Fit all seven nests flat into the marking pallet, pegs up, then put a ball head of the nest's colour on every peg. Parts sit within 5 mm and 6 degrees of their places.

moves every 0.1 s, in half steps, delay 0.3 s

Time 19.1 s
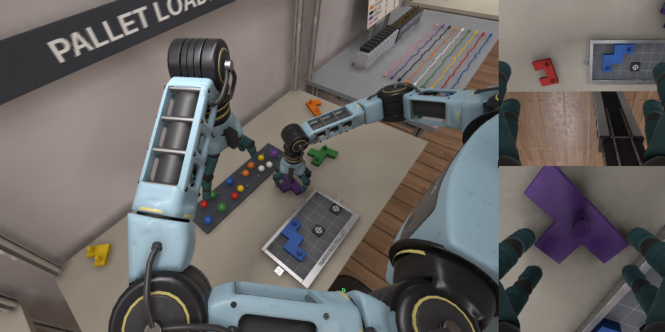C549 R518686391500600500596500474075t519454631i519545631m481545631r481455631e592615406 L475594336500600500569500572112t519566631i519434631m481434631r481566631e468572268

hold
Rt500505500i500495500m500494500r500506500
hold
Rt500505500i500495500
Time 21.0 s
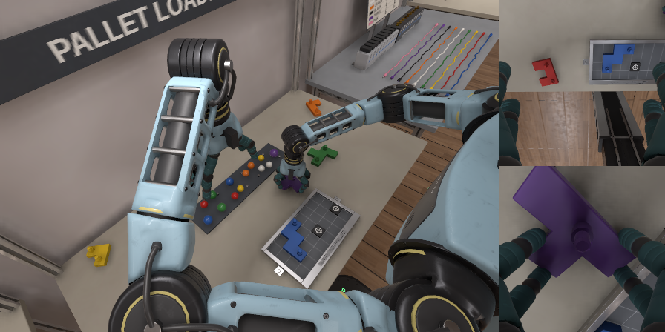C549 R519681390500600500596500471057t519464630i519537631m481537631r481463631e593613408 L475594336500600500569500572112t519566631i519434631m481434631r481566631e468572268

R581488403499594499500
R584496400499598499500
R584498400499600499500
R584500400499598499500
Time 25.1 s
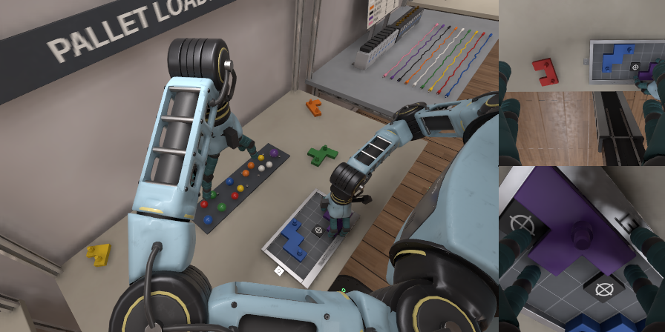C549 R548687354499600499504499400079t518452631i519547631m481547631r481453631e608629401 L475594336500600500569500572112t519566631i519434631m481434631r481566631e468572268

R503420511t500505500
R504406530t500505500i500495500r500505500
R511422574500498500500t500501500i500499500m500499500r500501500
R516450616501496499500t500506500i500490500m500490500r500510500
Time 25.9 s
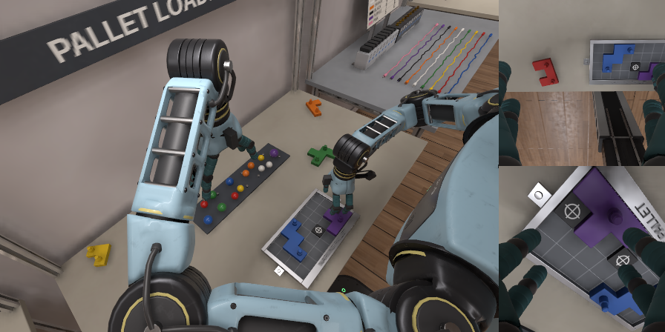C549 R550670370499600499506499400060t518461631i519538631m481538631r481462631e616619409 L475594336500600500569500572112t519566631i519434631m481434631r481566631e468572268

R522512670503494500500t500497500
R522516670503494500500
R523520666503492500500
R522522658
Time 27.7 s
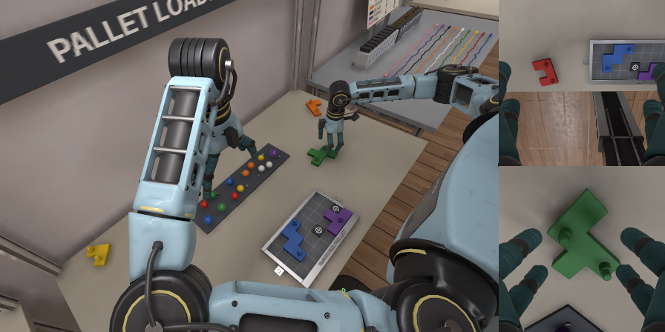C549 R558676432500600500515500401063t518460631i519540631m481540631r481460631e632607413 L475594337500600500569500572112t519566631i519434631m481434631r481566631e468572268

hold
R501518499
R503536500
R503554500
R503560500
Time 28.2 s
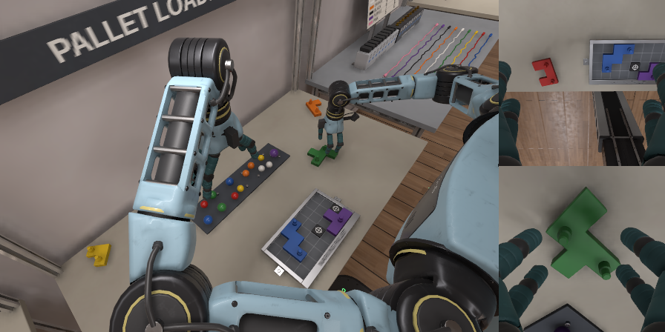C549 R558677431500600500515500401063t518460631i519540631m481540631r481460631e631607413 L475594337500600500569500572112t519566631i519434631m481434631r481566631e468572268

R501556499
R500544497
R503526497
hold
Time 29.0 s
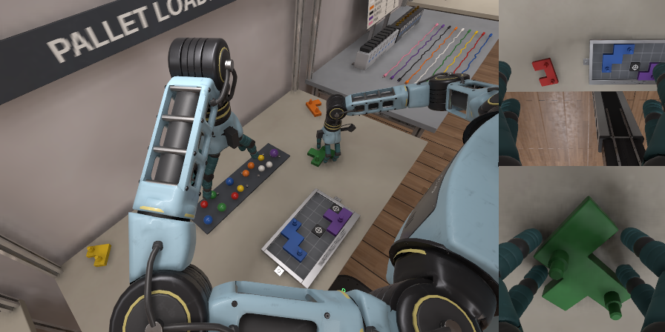C549 R558689432500600500515500401063t518460631i519540631m481540631r481460631e629612412 L475594337500600500569500572112t519566631i519434631m481434631r481566631e468572268

Rt500505500i500495500m500495500r500505500
Rt500505500i500495500m500495500r500505500
Rt500501500i500495500m500495500r500505500
Rt500501500i500498500m500498500r500502500
Rt500511497i500482496m500483496r500517496
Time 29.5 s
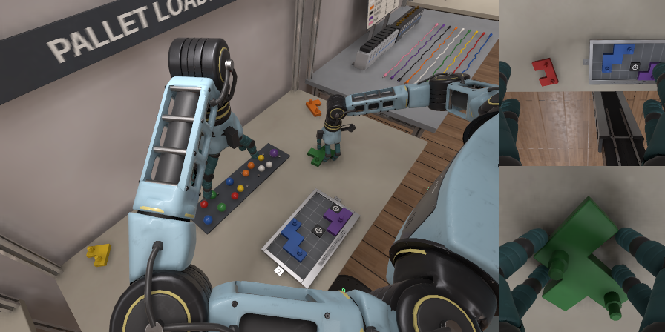C549 R558689432500600500515500401051t519466631i519534632m481533631r481466631e629612412 L475594337500600500569500572112t519566631i519434631m481434631r481566631e468572268

Rt500523494i500467489m500468489r500533489
Rt500529490i500458482m500458482r500543482
hold
Rr500540483
Rt499525492i500459482
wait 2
R501498499
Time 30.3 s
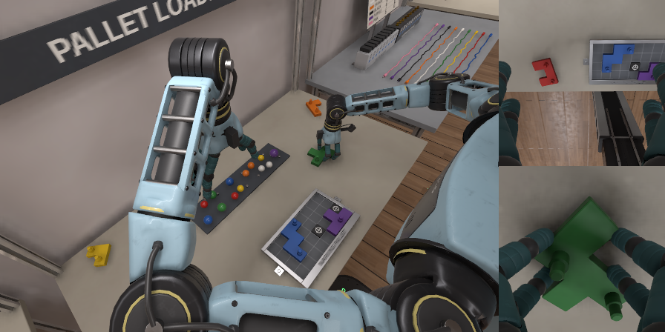C549 R558689432500600500515500401045t519470630i519531631m481531631r481469631e629612412 L475594337500600500569500572112t519566631i519434631m481434631r481566631e468572268

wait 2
R501474499
R501448499500498500500
R499416493500492500500
R494400480500480500500
R486416458500454500500e500470511
R478444438500430500500
R472472424499412499500
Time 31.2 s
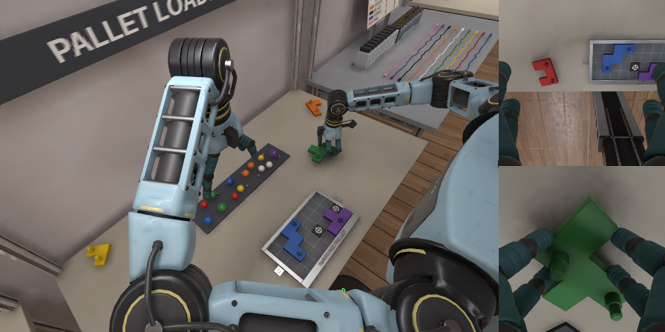C549 R558683432500600500516500401045t519470630i519531631m481531631r481469631e631610412 L475594337500600500569500572112t519566631i519434631m481434631r481566631e468572268

R469488415499402499500
R469494412499400499500
R469496412500400500500
R469498412499400501500
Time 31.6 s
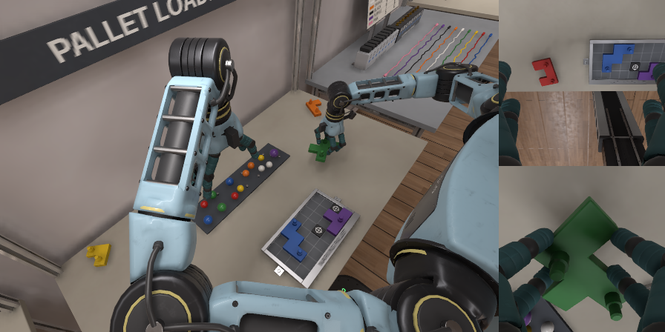C549 R554672422500600500553500415044t519470630i519531631m481531631r481469631e629606414 L475594337500600500569500572112t519566631i519434631m481434631r481566631e468572268

R469498412499400501500
R469498412497400500500
R469498412499398499500
R469498412499398499500
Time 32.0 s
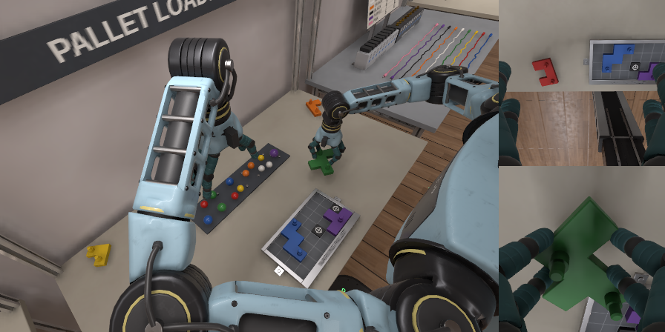C549 R549672408500600500590500457044t519470630i519531631m481531631r481469631e624608414 L475594337500600500569500572112t519566631i519434631m481434631r481566631e468572268

R469498412500398500500
R469498412499400501500
R469498412499400501500
R469498412497400500500
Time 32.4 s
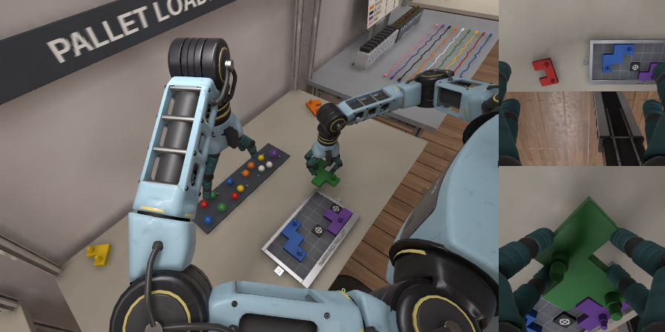C549 R543672394501600500599499514044t519470630i519531631m481531631r481469631e615610413 L475594337500600500569500572112t519566631i519434631m481434631r481566631e468572268

R471498414499400499500
R471498414500400500500
R471498414500400500500
R471498414500402500500
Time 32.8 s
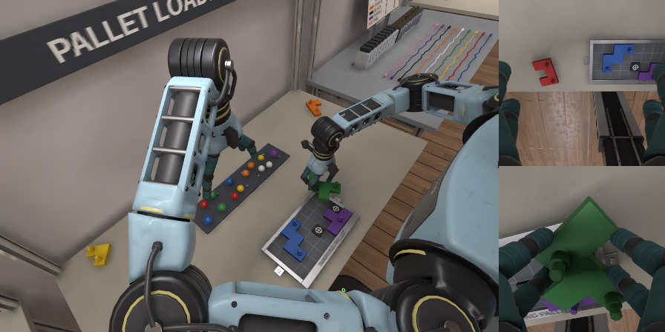C549 R538672381501600500580499560044t520470630i519531631m481530631r481469631e607611412 L475594336500600500569500572112t519566631i519434631m481434631r481566631e468572268

R472502418499406499500i501460483m501460483r501540483
R479520433497422500500i501460483m501460483r501540483
R486540452497444500500i501460482m501460482r501540482
R492554472499466501500i501460482m501460482r501540482
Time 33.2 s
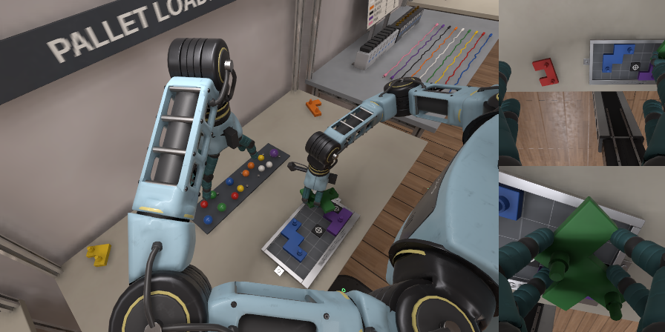C549 R532672366501600501528498596044t520470630i519530631m481530631r481469631e593612408 L475594336500600500569500572112t519566631i519434631m481434631r481566631e468572268

R497556486i501460483m501460483r501540483
R501540496i501460483m501460483r501540483
Ri501460483m501460483r501540483
Ri502460482m502460482r502540482
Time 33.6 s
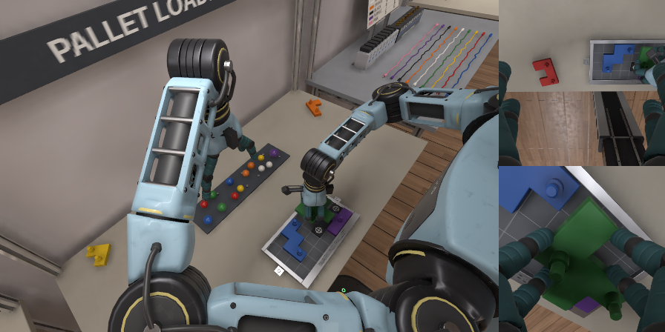C549 R529677358502600501498499600044t520470630i519530631m481530631r481469631e588614405 L475594336500600500569500572112t519566631i519434631m481434631r481566631e468572268

Ri502460482m502460482r502540482
Ri502460482m502460482r502540482
Ri502460483m502460483r502540483
Ri502460483m502460483r502540483
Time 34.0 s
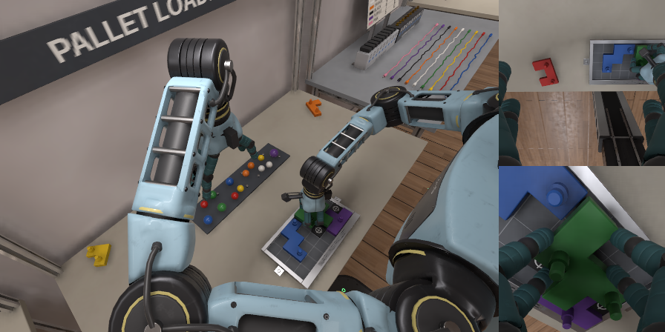C549 R529682358501600501496499600044t520470630i519530631m481530631r481469631e588615404 L475594336500600500569500572112t519566631i519434631m481434631r481566631e468572268

Ri502460482m502460482r502540482
R503500500i502460482m502460482r502540482
Ri502460482m502460482r502540482
Ri502460482m502460482r502540482
Ri502460482m502460482r502540482
R503498500t498525493i502460482m502460482r502540483
Ri502460482m502460482r502540483
Ri502460482m502460482r502540483
R501498501i502460482m502460482r502540482
R500498503500502497500i502460482m502460482r502540482
R499500501i502460482m502460482r502540482
R500502500i502460482m502460482r502540482
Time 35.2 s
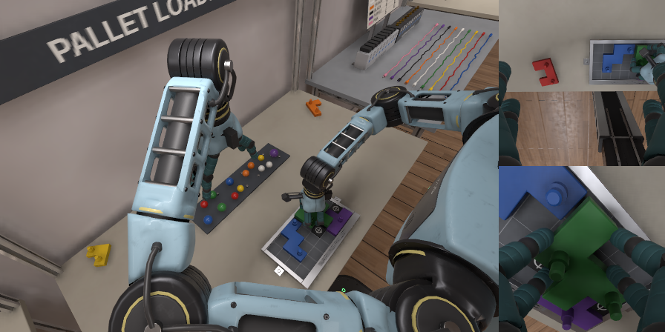C549 R529683358501600501496499600044t519470630i519530631m481530631r481469631e588615404 L475594336500600500569500572112t519566631i519434631m481434631r481566631e468572268

R500506500500502500500i502460482m502460482r502540482
R503508500i502460482m502460482r502540482
R503508500i502460482m502460482r502540482
R504508499500498500500i502460482m502460482r502540482
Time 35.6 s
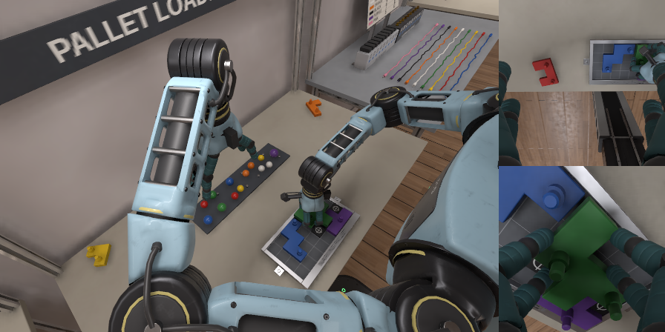C549 R529683358502600501497499600044t519470630i519530631m481530631r481469631e588615404 L475594336500600500569500572112t519566631i519434631m481434631r481566631e468572268

R504506499i502460482m502460482r502540482
R504506499i503460482m503460482r503540482
R504506499i503460482m503460482r503540482
R503506500i503460482m503460482r503540482
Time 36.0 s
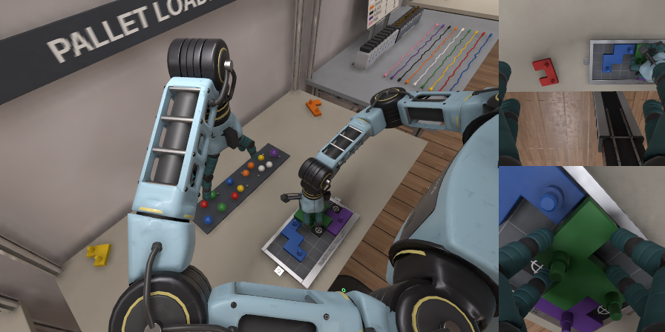C549 R529685358502600501497499600044t519470630i519530631m481530631r481469631e588616403 L475594336500600500569500572112t519566631i519434631m481434631r481566631e468572268

R503506500i503460482m503460482r503540482
R503506500i503460482m503460482r503540483
Ri503460482m503460482r503540483
Ri503460482m503460482r503540483
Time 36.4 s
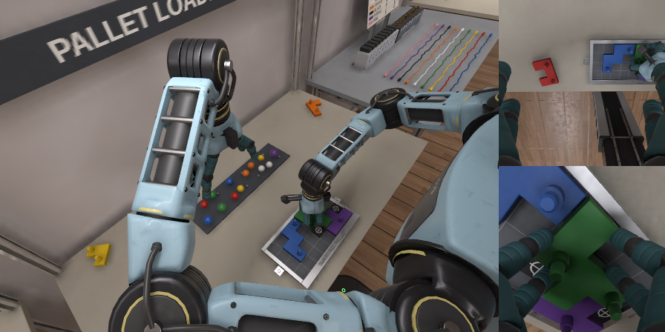C549 R529686358502600501496499600044t519470630i519530631m481530631r481469631e588617403 L475594336500600500569500572112t519566631i519434631m481434631r481566631e468572268

Ri503460482m503460482r503540482
Ri503460482m503460482r503540482
Ri503460482m503460482r503540482
Ri503460482m503460482r503540482
R501500499t499519496i502469489m502469489r502531489
Rt500506499i501489498m501489498r501511498
Rt500499500i500501500m500501500r500499500
Rt500497500i500503500m500503500r500497500
Rt499495500i500505500m500505500r500496500
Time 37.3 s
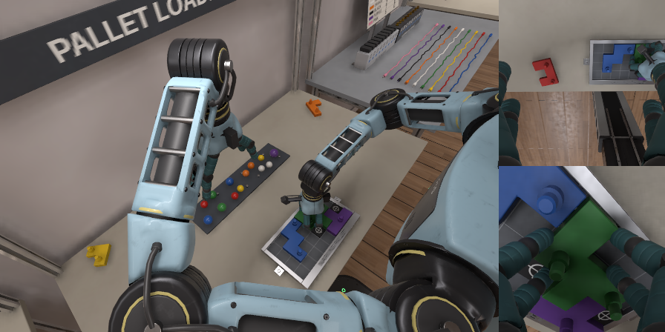C549 R529687358502600501496499600045t520470630i519531631m481530631r481469631e588617403 L475594336500600500569500572112t519566631i519434631m481434631r481566631e468572268

Rt499491500i500509500m500509500r500492500
Rt499491501i500510500m500509500r500492500
Rt499495501i500506500m500506500r500495500
Ri500502500m500502500
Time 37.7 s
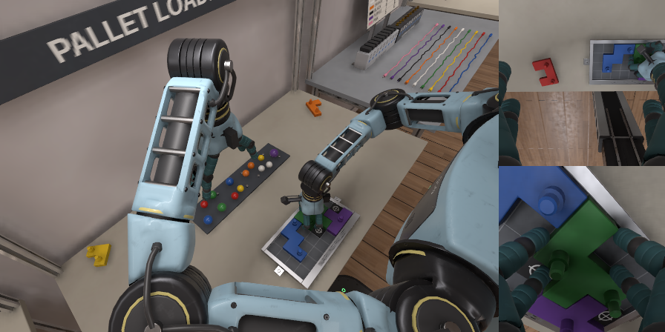C549 R529687358502600501496499600055t519464630i519536631m481536631r481464631e588617403 L475594336500600500569500572112t519566631i519434631m481434631r481566631e468572268

Rt500501500i500499500m500499500r500501500
R503496500t500501500m500499500 L503502497500498500500t500499501i500502501m500502501r500498501
R503474500 L506516489500488500500t500499500i500501500m500501500r500499500e500496480
R504448501t500506500i500494500m500494500r500506500 L509536475500476500500e500498460
R508418509500502500500t500512500i500488500m500488500r500512500 L510566453500458500500e503500429
R520402520500508500500t500508500i500492500m500492500r500508500 L512594435500442500500e505518411
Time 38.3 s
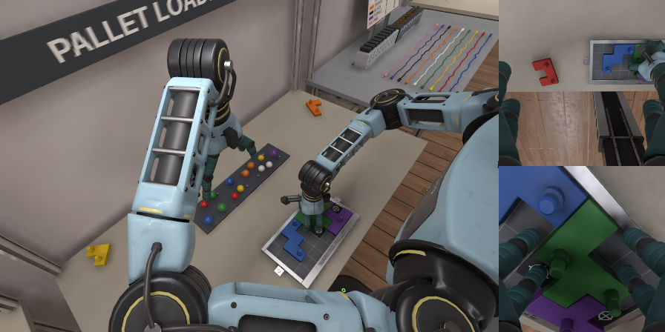C549 R529687358502600501496499600065t519459631i519541631m481541631r481459631e588617403 L475594336500600500569500572112t519566631i519434631m481434631r481566631e468572268

R545410551500518500500t500507499i500488499m500488499r500512499 L515612421500428500500e510530400
R572426587500530500500t500504500i500496500m500496500r500504500 L517624415500420500500
R593444614500538500500t500509499i500488498m500488498r500512498 L519628414500418500500
R605456626500544500500t500518495i500476492m500476492r500524492 L520628415500418497500
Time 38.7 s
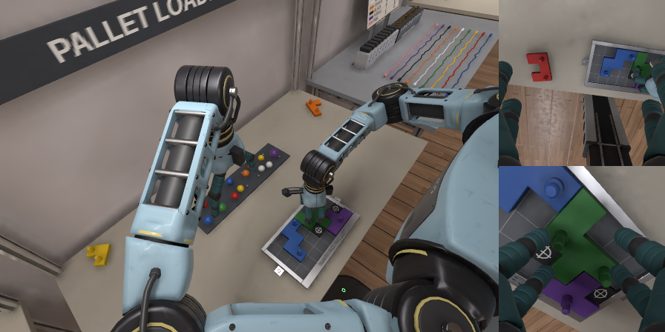C549 R531674360501600501499499600047t519469631i519532631m481532631r481468631e591611408 L476606329500600500549500587112t519565631i519435631m481435631r481565631e468574254

R610462631500546500500t500499500i500501500m500501500r500499500 L519628414500418497500
R610462631500546500500i500507502 L517628412499416499500
R607462628500544500500r500486504 L516630411500416500500
R601464622501542499500 L516630411500416500500
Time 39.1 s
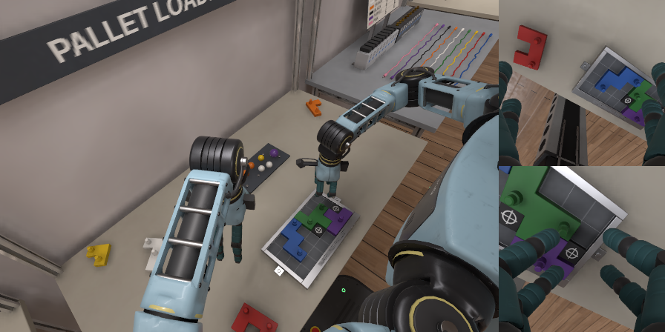C549 R545665378500600500519500598018t519481629i519516628m481516628r481484628e615604416 L478627315500600500505500600112t519565631i519435631m481435631r481565631e472582237

R584472599501534499500m500503501 L516630411500418500500
R563480575501526499500 L516628411500418500500
R539488545501516499500 L516624414500420500500
L515616418499426501500
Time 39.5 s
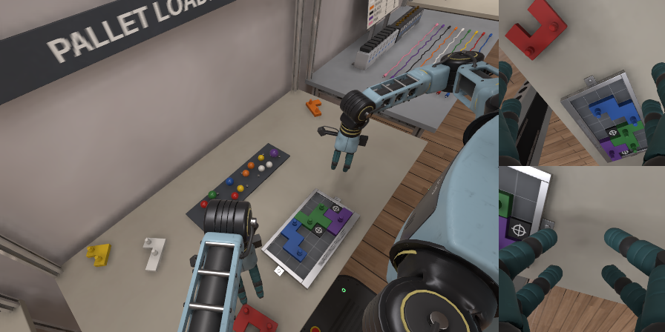C549 R562659398499600500543500590039t519472631i519527631m481527631r481473631e639596414 L480649301500600501458500591112t519565631i519435631m481435631r481565631e481586223

L512594432499440501500
L509568449500454500500
L507540470500472500500
hold
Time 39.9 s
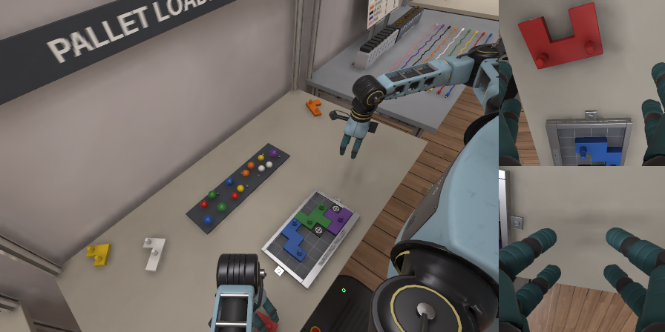C549 R568657405500600500551500586039t519472631i519528631m481528631r481472631e644593412 L482669287500600500423500564112t519565631i519435631m481435631r481565631e488586215

hold
hold
hold
hold
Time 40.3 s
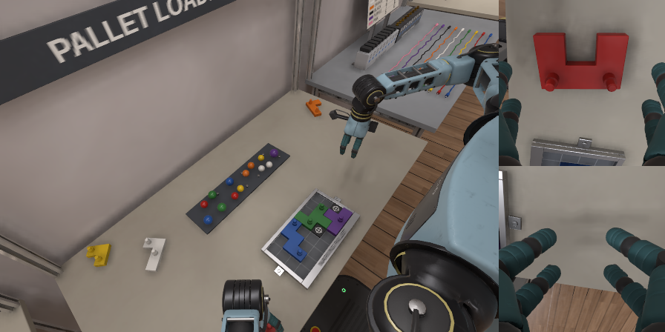C549 R568657405500600500551500586039t519472631i519528631m481528631r481472631e644593412 L483676282500600500414500550112t519565631i519435631m481435631r481565631e489586214

hold
L501498499
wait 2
L501516499
L501536499
L503556497
L501562499
L503556497
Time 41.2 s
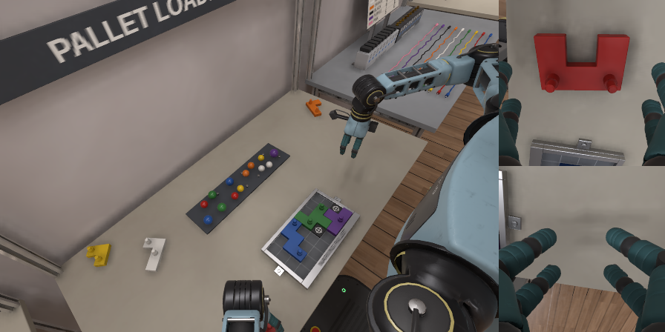C549 R568657405500600500551500586039t519472631i519528631m481528631r481472631e644593412 L483677282500600500414500550112t519565631i519435631m481435631r481565631e488587215

L501542499
L503526497
hold
hold
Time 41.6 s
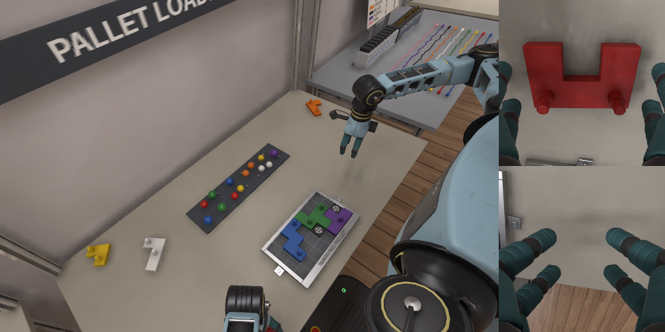C549 R568657405500600500551500586039t519472631i519528631m481528631r481472631e644593412 L483687282500600500414500550112t519565631i519435631m481435631r481565631e484589219

Lt500495500i500505500m500505500r500495500
hold
Lt500495500i500505500m500505500r500495500
Lt500495500i500505500m500505500r500495500
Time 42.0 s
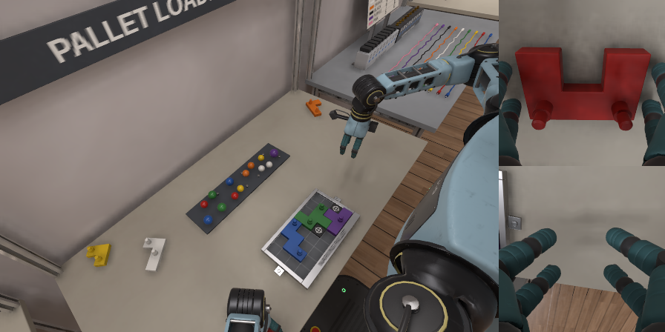C549 R568657405500600500551500586039t519472631i519528631m481528631r481472631e644593412 L483689282500600500414500550112t519565631i519435631m481435631r481565631e484590219

Lt500495500i500505500m500505500r500495500
Lt500501500i500502500m500502500r500498500
Lt500489502i500517503m500517503r500483503
Lt500477503i500536502m500536502r500465502
Lt500466500i500550497m500550497r500450497
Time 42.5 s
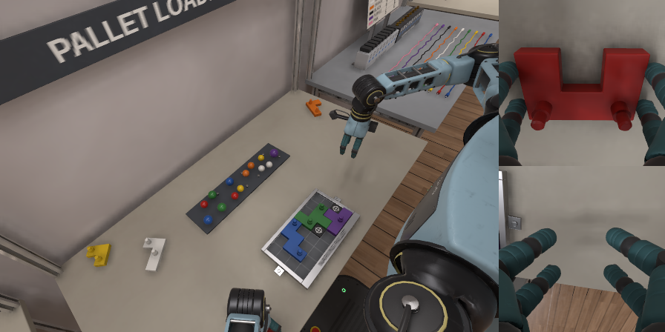C549 R568657405500600500551500586039t519472631i519528631m481528631r481472631e644593412 L483689282500600500414500550102t519559631i519441631m481441631r481559631e484590219

hold
hold
Lt500468501i500550497m500549497
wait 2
L503478500
L501452501500502500500
L504422507500506500500
L511404517500516500500
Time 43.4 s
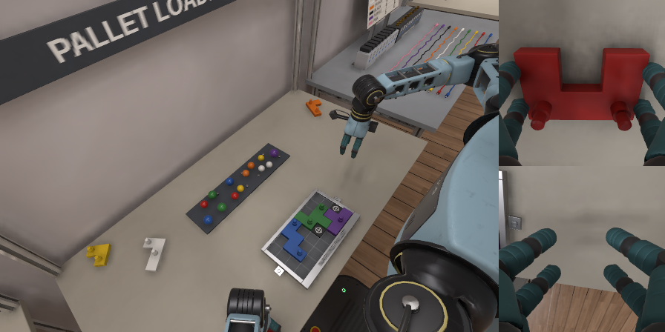C549 R568657405500600500551500586039t519472631i519528631m481528631r481472631e644593412 L483689282500600500414500550098t519556631i519443632m481443631r481557632e484590219

L522418543500540500500
L535442569500566500500
L545470588500584500500
L550486596500594500500e432532590
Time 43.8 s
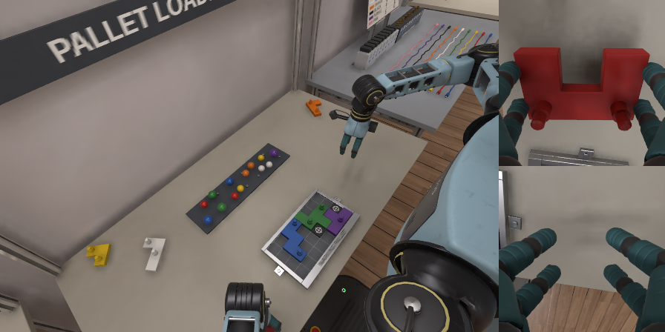C549 R568657405500600500551500586039t519472631i519528631m481528631r481472631e644593412 L484677284500600500416500555097t519556631i519443632m481443631r481556632e487587216

L556494596500596500500e433532603
L560496592500598500500e437524610
L569498587500598500500
L575498581500598500500
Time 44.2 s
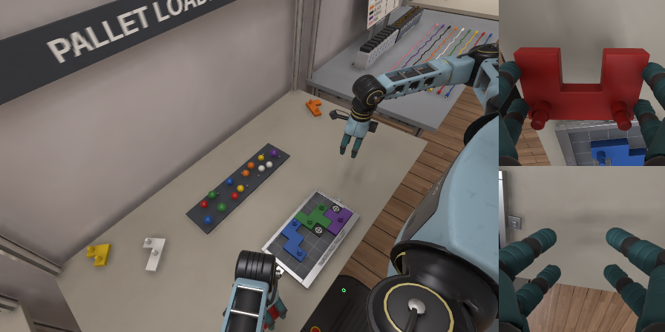C549 R568657406500600500551500586039t519472631i519528631m481528631r481472631e644593412 L491672297500600500450500586097t519556631i519443632m481443631r481556632e477592229

L580498575501596499500
L583498570501596499500
L586498564501594499500
L583504558501590499500
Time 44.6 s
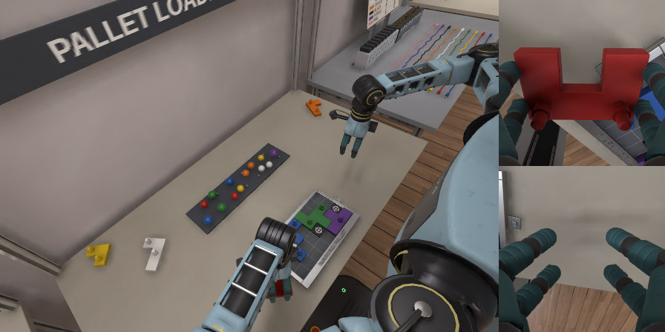C549 R568657405500600500551499586039t519472631i519528631m481528631r481472631e644593412 L502672312500600499503501600097t519556631i519443632m481443631r481556632e469596248

L571520546501572499500
L552538533501554499500
L531552517501532499500e508522545
L516554507
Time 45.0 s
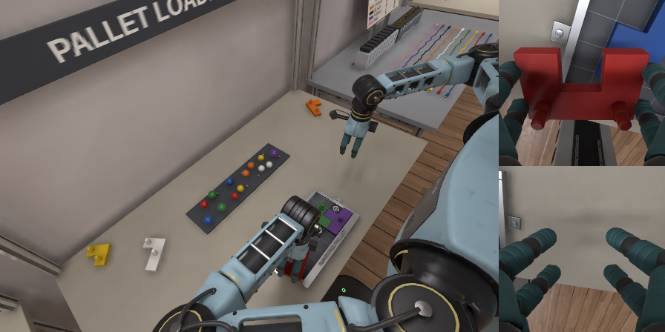C549 R568657406500600500551500586039t519472631i519528631m481528631r481472631e644593412 L515672322500600499554501584097t519556631i519443632m481443631r481556632e468600267

L506538500
L501520499503500500500
hold
L500500497
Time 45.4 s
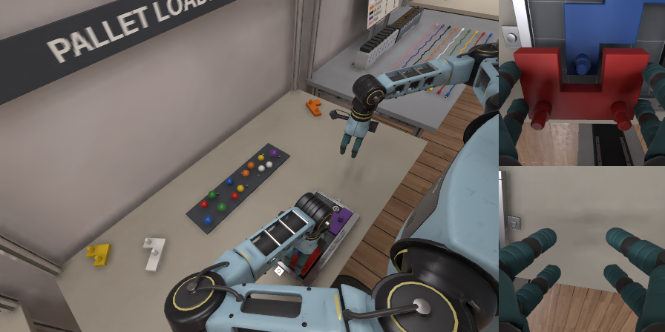C549 R568657406500600500551500586039t519472631i519528631m481528631r481472631e644593412 L521681326500600499568501573097t519556631i519443632m481443631r481556632e470604274

hold
hold
hold
hold
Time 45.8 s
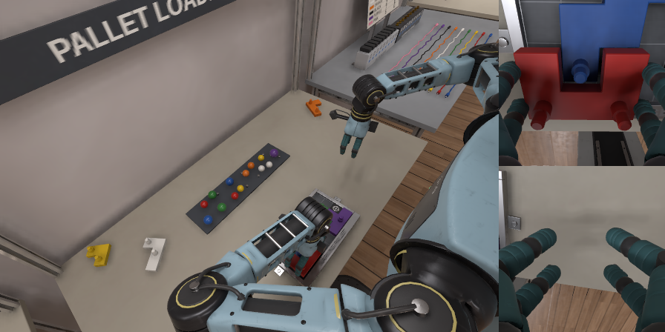C549 R568657406500600500551500586039t519472631i519528631m481528631r481472631e644593412 L521682326500600500568500573097t519556631i519443632m481443631r481556632e470604273

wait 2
L501498496
L503498494
L504500493
L503500494
L501502496
L500504497
L500508497
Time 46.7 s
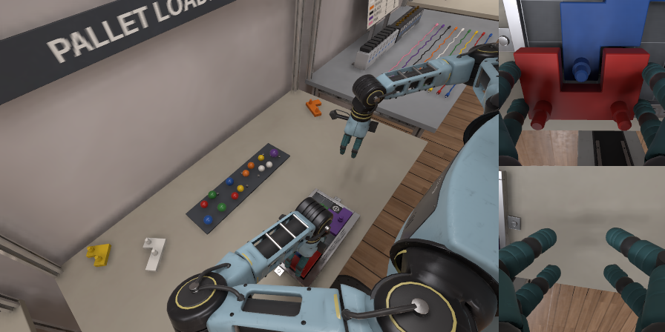C549 R568657406500600500551500586039t519472631i519528631m481528631r481472631e644593412 L521682325500600500568500573097t519556631i519443632m481443631r481556632e470604273

L501512499
L501512499
L501514499
L501512499
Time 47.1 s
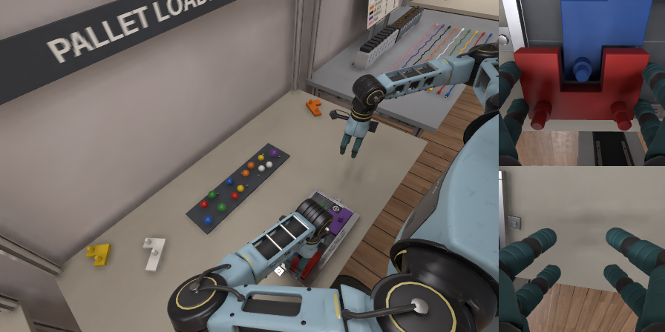C549 R568657406500600500551500586039t519472631i519528631m481528631r481472631e644593412 L521683325500600500568500573097t519556631i519443632m481443631r481556632e470605273

L501512499
L500510497
hold
hold
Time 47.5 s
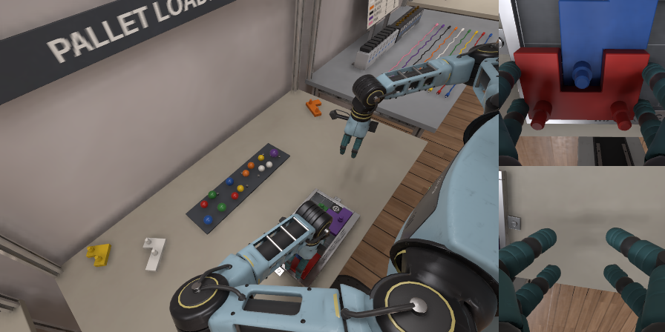C549 R568657406500600500551500586039t519472631i519528631m481528631r481472631e644593412 L521686325500600500568500573097t519556631i519443632m481443631r481556632e471606273

hold
L501500499t500476501i500538500m500538500r500464500
Lt500492501i500513502m500513502r500488502
Lt500501500i500499500m500499500r500501500
Lt500503500i500497500m500497500r500503500
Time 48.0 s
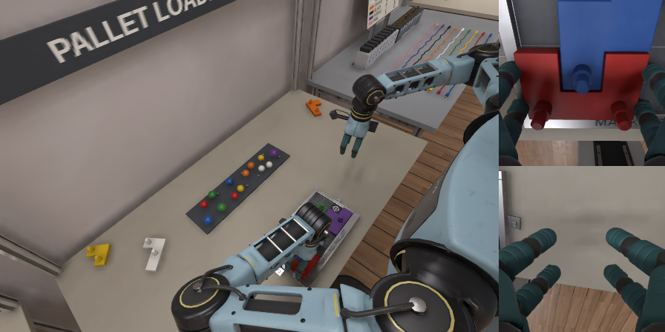C549 R568657406500600500551500586039t519472631i519528631m481528631r481472631e644593412 L521687325500600500568500573099t519557631i519442631m481442631r481557631e471606273

Lt500505500i500495500m500495500r500505500
Lt500507500i500493500m500493500r500507500
Li500495500m500495500r500505500
Lt500503500i500498500m500498500
L500496497
L500476497
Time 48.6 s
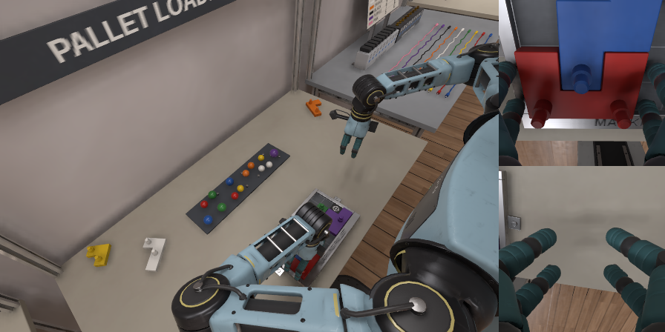C549 R568657406500600500551500586039t519472631i519528631m481528631r481472631e644593412 L521687325500600500568500573112t519564631i519436631m481436631r481564631e471606273

L500452497
L500420497
L501400499
L501402499
